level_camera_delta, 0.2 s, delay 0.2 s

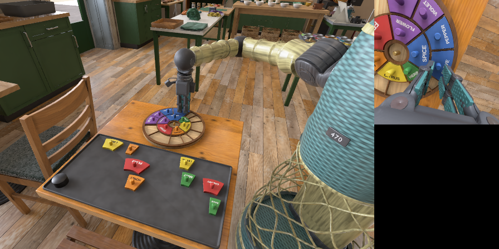R -2 501 788, 0 100 0, 25 0 97, 22. Base. Camera 1299, 2 61 80, 100 -3 0

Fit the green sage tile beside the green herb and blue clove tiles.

R507471468500495500508 B500500500
